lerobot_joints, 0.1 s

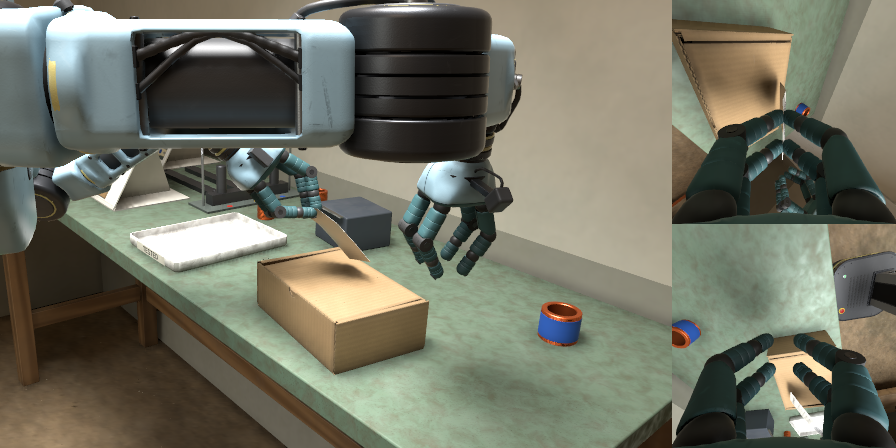R joints 94 37 -96 82 98 -80 -127, 551 -159 175, 2 14 -99, -99 17 0, 20, tips 19 -18 131, 19 18 131, -19 18 131, -19 -18 131. L joints 21 29 -35 130 -161 80 51, 497 77 179, 68 -30 -66, 72 13 68, 0, tips 19 5 130, 19 -6 131, -19 -7 129, -19 4 129. Torso joints 752. Base. Camera 55 -698 454, 51 80 -32, 85 -52 4
{"right_j1.pos": 93.8, "right_j2.pos": 37.2, "right_j3.pos": -96.5, "right_j4.pos": 81.5, "right_j5.pos": 98.3, "right_j6.pos": -79.8, "right_j7.pos": -126.9, "right_grip.pos": 18, "right_thumb_x.pos": 18.7, "right_thumb_y.pos": -18.2, "right_thumb_z.pos": 131.2, "right_index_x.pos": 18.6, "right_index_y.pos": 17.7, "right_index_z.pos": 130.7, "right_middle_x.pos": -18.6, "right_middle_y.pos": 17.9, "right_middle_z.pos": 130.9, "right_ring_x.pos": -18.6, "right_ring_y.pos": -17.5, "right_ring_z.pos": 131.1, "left_j1.pos": 20.7, "left_j2.pos": 29.2, "left_j3.pos": -35.1, "left_j4.pos": 129.8, "left_j5.pos": -160.8, "left_j6.pos": 80.2, "left_j7.pos": 51.1, "left_grip.pos": 0, "left_thumb_x.pos": 18.6, "left_thumb_y.pos": 4.8, "left_thumb_z.pos": 130.3, "left_index_x.pos": 18.6, "left_index_y.pos": -6.0, "left_index_z.pos": 130.8, "left_middle_x.pos": -18.6, "left_middle_y.pos": -6.8, "left_middle_z.pos": 129.3, "left_ring_x.pos": -18.6, "left_ring_y.pos": 4.4, "left_ring_z.pos": 129.3, "t1.pos": 752.2, "forward.pos": 0.0, "left.pos": 0.0, "turn_left.pos": 0.0}

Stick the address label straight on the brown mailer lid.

{"right_j1.pos": 93.8, "right_j2.pos": 37.2, "right_j3.pos": -96.4, "right_j4.pos": 81.4, "right_j5.pos": 98.3, "right_j6.pos": -79.8, "right_j7.pos": -126.9, "right_grip.pos": 18, "right_thumb_x.pos": 18.7, "right_thumb_y.pos": -18.0, "right_thumb_z.pos": 130.7, "right_index_x.pos": 18.6, "right_index_y.pos": 18.1, "right_index_z.pos": 130.8, "right_middle_x.pos": -18.6, "right_middle_y.pos": 18.2, "right_middle_z.pos": 131.1, "right_ring_x.pos": -18.6, "right_ring_y.pos": -17.9, "right_ring_z.pos": 131.2, "left_j1.pos": 38.7, "left_j2.pos": 37.4, "left_j3.pos": -57.3, "left_j4.pos": 129.7, "left_j5.pos": -164.9, "left_j6.pos": 77.6, "left_j7.pos": 69.6, "left_grip.pos": 0, "left_thumb_x.pos": 18.0, "left_thumb_y.pos": -8.2, "left_thumb_z.pos": 124.1, "left_index_x.pos": 18.6, "left_index_y.pos": 15.1, "left_index_z.pos": 117.5, "left_middle_x.pos": -18.6, "left_middle_y.pos": 11.5, "left_middle_z.pos": 119.2, "left_ring_x.pos": -18.6, "left_ring_y.pos": -10.8, "left_ring_z.pos": 121.2, "t1.pos": 752.0, "forward.pos": 0.0, "left.pos": 0.0, "turn_left.pos": 0.0}
